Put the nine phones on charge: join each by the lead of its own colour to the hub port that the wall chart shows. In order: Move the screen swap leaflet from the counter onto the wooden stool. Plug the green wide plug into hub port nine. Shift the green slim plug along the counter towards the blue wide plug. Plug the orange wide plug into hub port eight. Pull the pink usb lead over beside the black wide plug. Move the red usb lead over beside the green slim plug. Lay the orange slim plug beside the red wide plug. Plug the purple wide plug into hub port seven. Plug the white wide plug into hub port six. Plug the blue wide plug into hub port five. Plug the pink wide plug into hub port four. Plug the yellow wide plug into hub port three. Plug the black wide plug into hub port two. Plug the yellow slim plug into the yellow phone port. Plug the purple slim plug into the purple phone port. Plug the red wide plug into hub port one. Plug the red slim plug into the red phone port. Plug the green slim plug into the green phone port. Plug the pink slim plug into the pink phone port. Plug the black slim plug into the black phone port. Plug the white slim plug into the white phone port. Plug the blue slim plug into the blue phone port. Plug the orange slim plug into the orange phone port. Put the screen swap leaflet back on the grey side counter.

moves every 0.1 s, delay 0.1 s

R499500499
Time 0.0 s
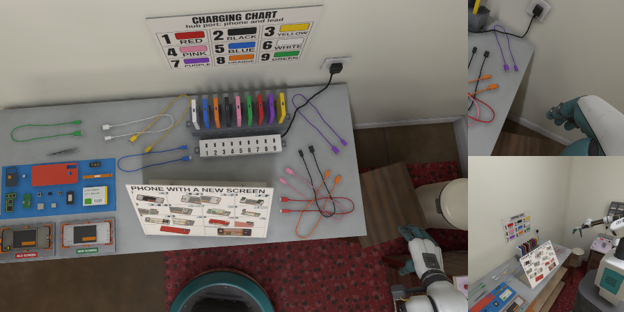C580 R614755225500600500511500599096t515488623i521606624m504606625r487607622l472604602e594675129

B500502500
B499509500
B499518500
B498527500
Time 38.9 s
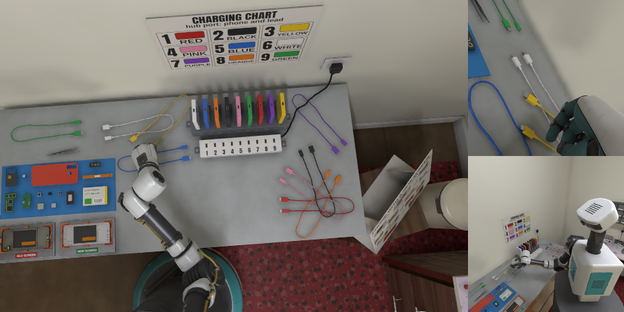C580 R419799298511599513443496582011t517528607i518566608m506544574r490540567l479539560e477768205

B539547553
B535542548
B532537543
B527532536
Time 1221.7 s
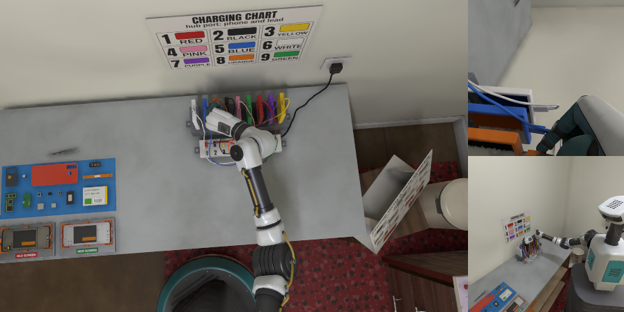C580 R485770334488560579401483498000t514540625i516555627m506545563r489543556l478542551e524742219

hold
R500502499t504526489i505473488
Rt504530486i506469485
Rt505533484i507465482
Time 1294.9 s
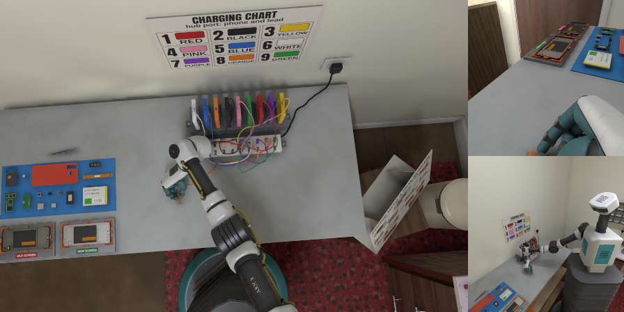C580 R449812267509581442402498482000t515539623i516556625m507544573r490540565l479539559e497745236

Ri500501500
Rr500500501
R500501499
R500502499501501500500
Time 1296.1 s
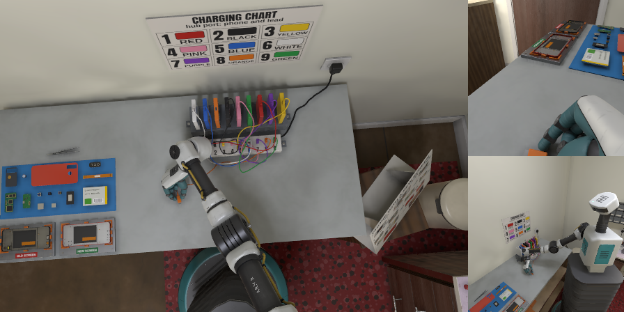C580 R449814267508581442401498484002t515534624i516559626m507544574r490540566l479539560e497745236

Ri500499500
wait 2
Rt500501500
R500501499500499500500
hold
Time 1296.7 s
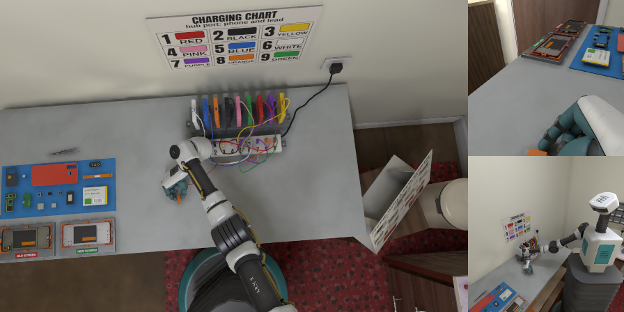C580 R449814267508581442401498484002t515534624i516559626m507544574r490540566l479539560e497745236

R500502499t499500500
hold
Ri500499499
R501502500
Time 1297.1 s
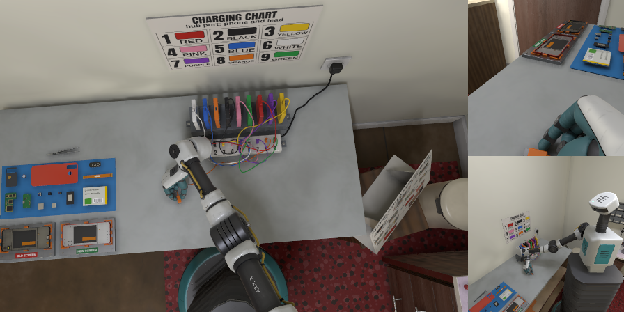C580 R449814267509581442402498483002t515535624i516559626m507544574r490540566l479539560e496744237

hold
hold
R501502499
R502502499
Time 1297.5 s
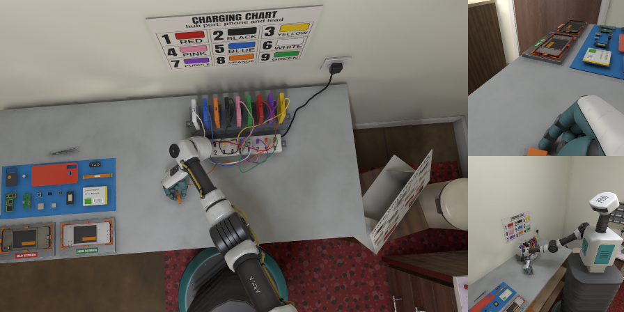C580 R449814267509581442402498483001t516535624i516560625m507544574r490540566l479539560e496743237

Rt498499500
hold
Ri500498500
hold
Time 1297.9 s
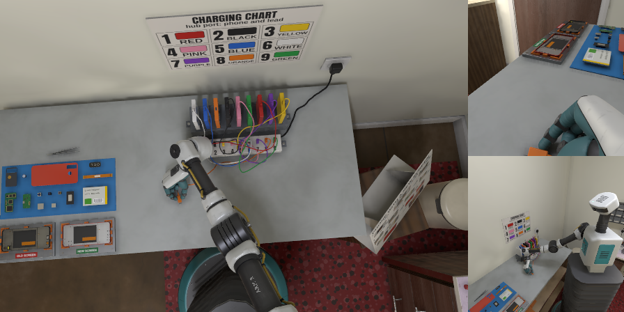C580 R449814267509581442402498483001t516536624i516560625m507544574r490540566l479539560e497744237

Rt498498500
Ri500497499
hold
hold
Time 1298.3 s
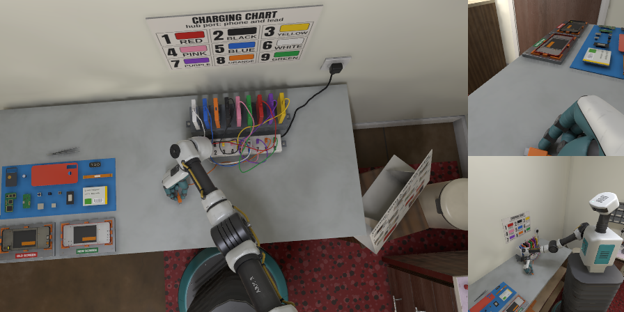C580 R449814267509581442402498483001t515535624i516559626m507544574r490540566l479539560e497744237

hold
Rt497498501
Rt499502500i500496499
Rt500506498i501493498m500500498r500500498l500500498
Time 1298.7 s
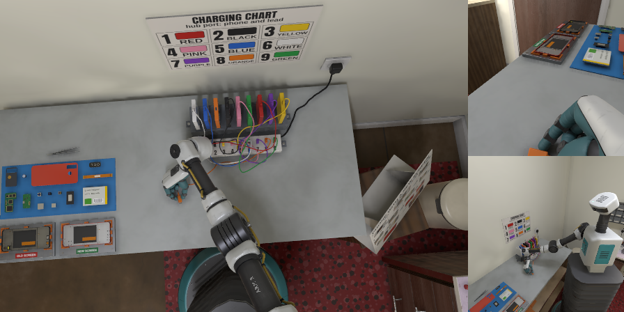C580 R449814267509581442402498483001t515535624i516559625m507544574r490540566l479539560e497744237

R501503500499501499500m500500497r500500497
Rt500507498m500500497l501500497
R501502500t500506499i501493498m500500497r500500497l501501498
Rm500500497r500501498
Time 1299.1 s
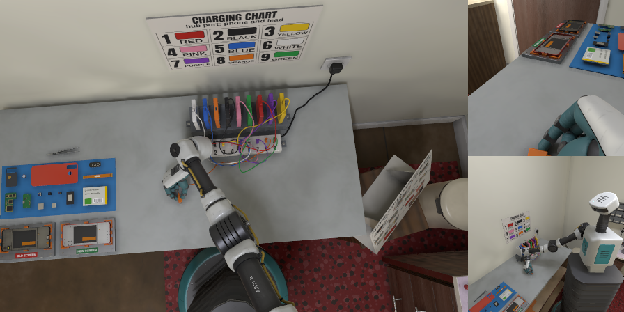C580 R449814267509580441401499484000t516536624i516558625m507544571r490540563l479539557e496743238

R501502499l500501498
hold
hold
hold
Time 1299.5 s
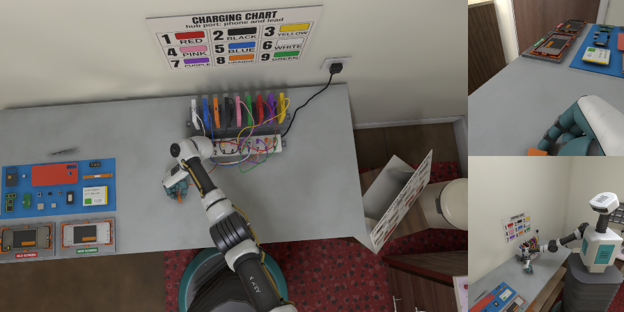C580 R449814268509580441401499484000t516537624i516558625m507544569r490541561l479540555e496743237

R500501499501500500500t500503499i501496499
R500500499t500501500i500499500
R500498499t500498500i500502500
R500496499t500496500i499503500
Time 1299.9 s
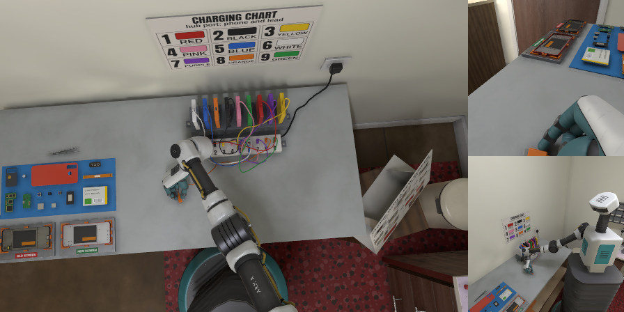C580 R450814268509581442401499483000t516536624i516559625m507544569r490541561l479540555e498745236

R500494501
R500494503m500500502r500500502l500500502
Rm500499503l500499503
Ri500501500m500499504r500499503
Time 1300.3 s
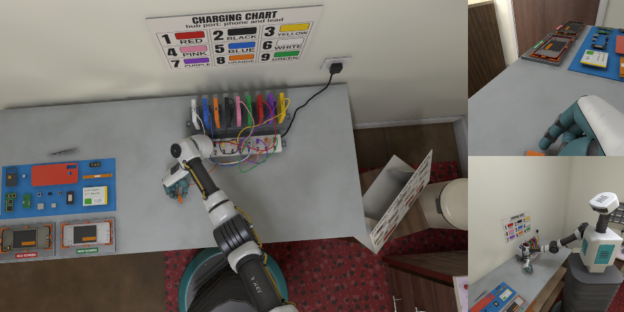C580 R450812268509581442401499484005t516532624i515561626m507544570r490541562l479540556e498746236

Rt499499500r500500502l500499502
Rm499500502r500500502l500500502
Rm499501502
hold
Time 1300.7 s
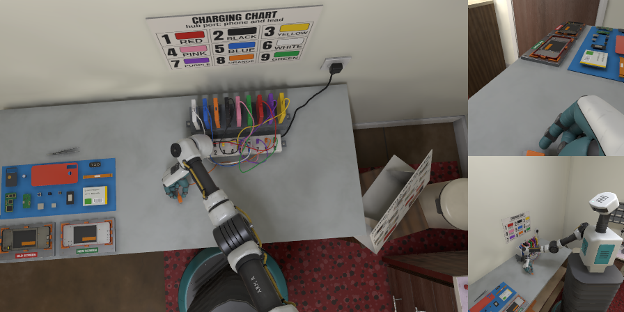C580 R450812268509581442401499484006t515532624i515562626m506543573r490541565l478539559e498746236

hold
R496502496500499501500r500500501
R492504494
R493505495
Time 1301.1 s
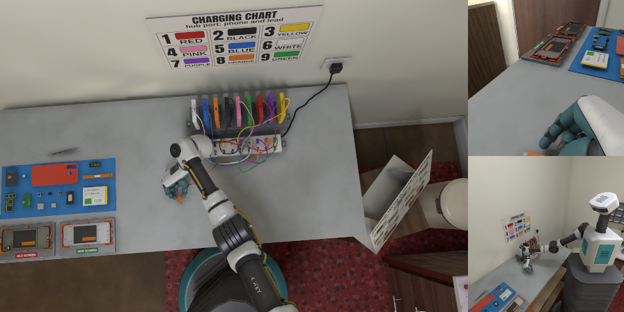C580 R449812268508581442402498483006t515532624i516562626m506544574r490541566l478539559e498746236

R497504498
R500503499
R500502499
R500502499
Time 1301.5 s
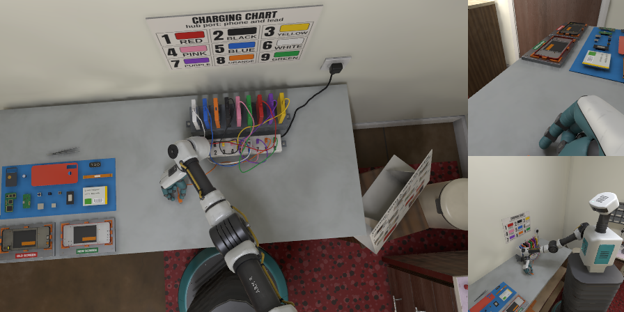C580 R448813267508581442402498483006t515532624i516562626m506544574r490541566l478539559e496744236

R499502499
R499502499
hold
hold
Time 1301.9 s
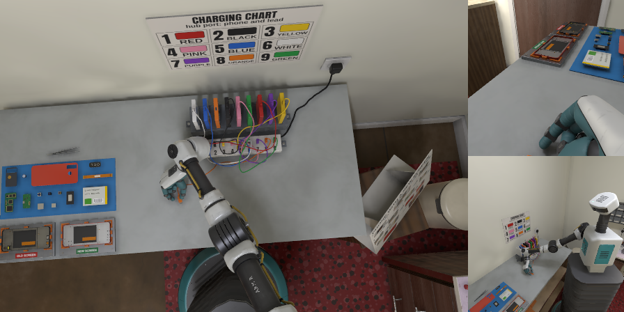C580 R447814267508581442402498483006t515532624i516562626m506544574r490541566l478539559e496743237

hold
R500501499
R501501499500500499500
hold
R501502499
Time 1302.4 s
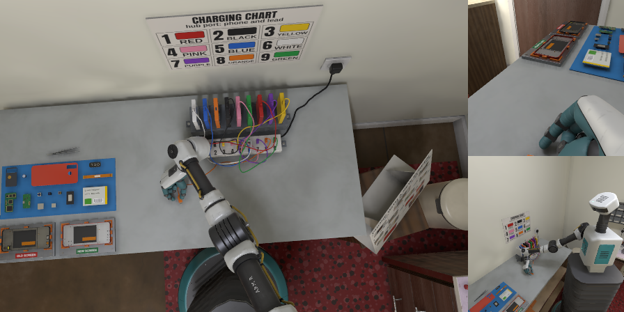C580 R448814267509581442402499483006t515532624i516562626m506544574r490541566l478539559e496744237

R501501500
R501501500
R501501499
hold
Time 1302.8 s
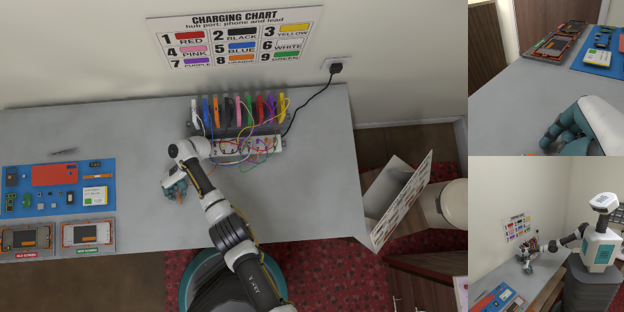C580 R448814267509581442402499483006t515532624i516562626m506544574r490541566l478539559e496743237

Rt499499501
hold
hold
hold
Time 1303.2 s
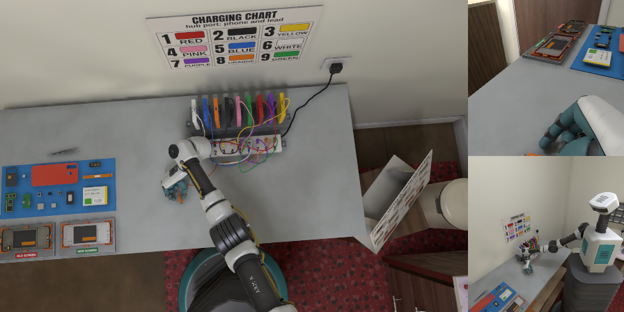C580 R448814267509581442402499483007t515531625i516562626m506544574r490541566l478539559e496744236

Rt500500499
hold
hold
R500501500500501501500t500501500
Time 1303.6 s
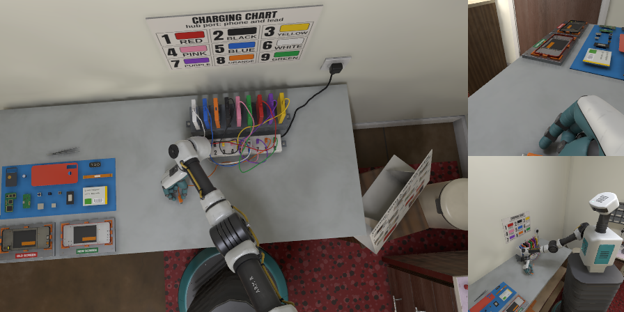C580 R448814267509581442402499483007t515531624i516562626m506544574r490541566l478539559e496744236

hold
R501502500
R501502499
R501501499
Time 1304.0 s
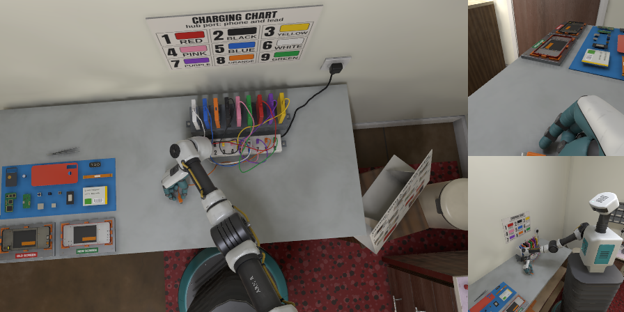C580 R449814267508581442401498483006t515532624i516562626m506544574r490541566l478539559e497744237

R501501499
hold
hold
hold
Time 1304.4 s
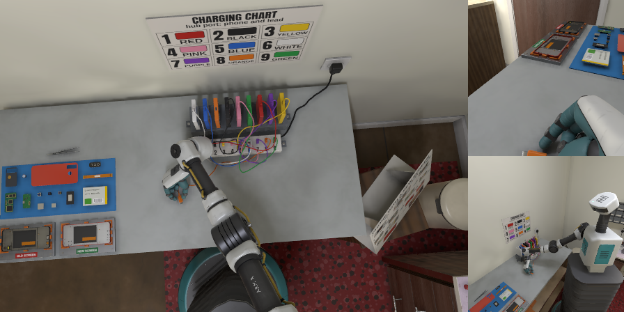C580 R449814267508581442401498484006t515532624i516562626m506544574r490541566l478539559e497745236

hold
R499497499502500499500t500497500i499503500
R499493499503500498500t500494500i499506500
R499490498505500499500t500492500i500507500
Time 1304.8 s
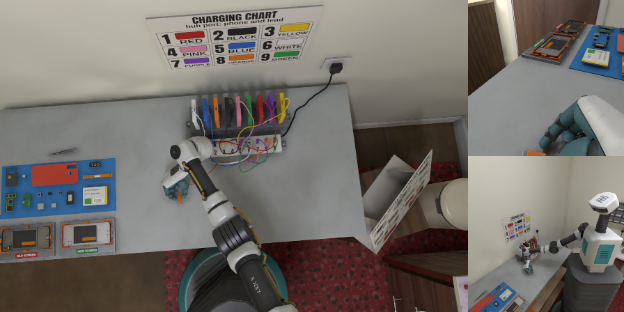C580 R449813267509582443401499483008t515530624i515563626m506544574r490541566l478539559e498746235

R500489498506500500500t500495500i500505500
R500491497507500501500t500492500i500508500
R500494498507500501500
hold
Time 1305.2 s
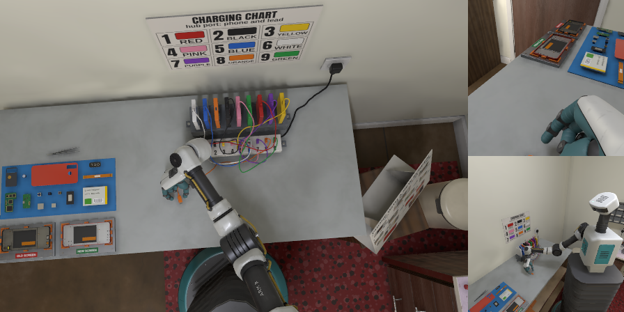C580 R449809267509587451401500484021t515522624i515572626m506544574r490541566l478539559e503754229

hold
hold
hold
Ri500501500
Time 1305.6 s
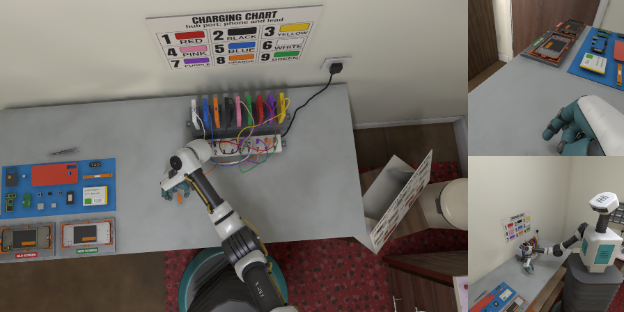C580 R449809267508588452401501484025t515519624i515575626m506544574r490541566l478539559e504756227

Rt500496501i499505501
R500500499t500487501i499515501
Rt500477500i500524499
Rt501474498i501524497
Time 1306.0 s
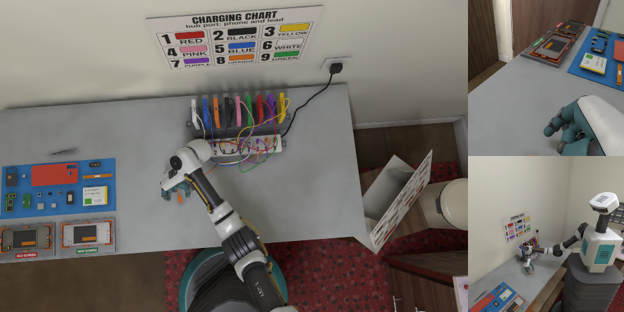C580 R449809267508588452401501484039t515511626i514585627m506544574r490541566l478539559e504756228

Ri501516497
hold
Rt500497499
hold
Rt500508501i500492502
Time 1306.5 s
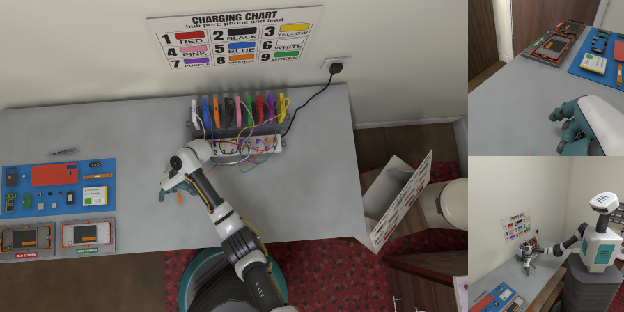C580 R449809267508588452401501484072t515488623i515606624m506544574r490541566l478539559e504756227

Rt500516501i500482498
Rt500515498i500483497
Rt500512493i500487490
Rt500512486i501488485
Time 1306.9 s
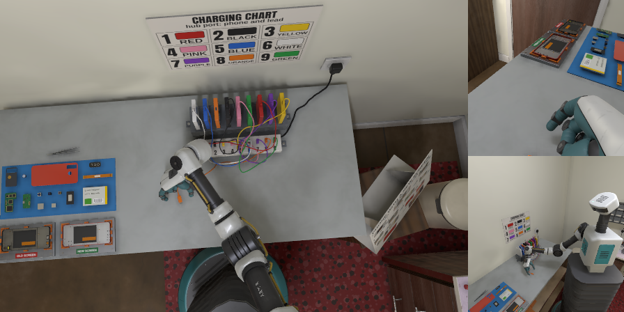C580 R449809267508588452401501484047t515504623i515587622m506544574r490541566l478539559e504756227

Rt500510485i501489487
Rt501511489i501490493
Rt501512494i501491498
Rt501510498i501489500
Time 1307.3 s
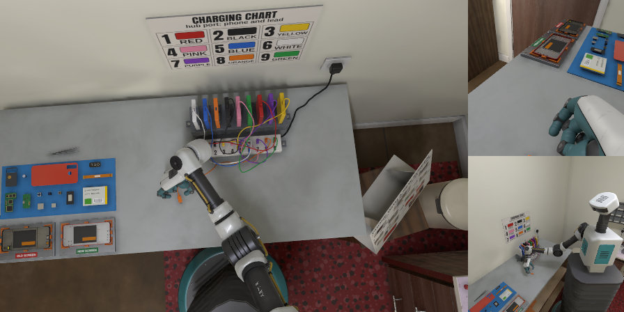C580 R449809267508588452401501484026t516518607i517573608m506544574r490541566l478539559e504756227

Rt501510500i501495500
Rt501506500i501495500
Rt500504500
Rt499494499i500496499m500500499r500500499
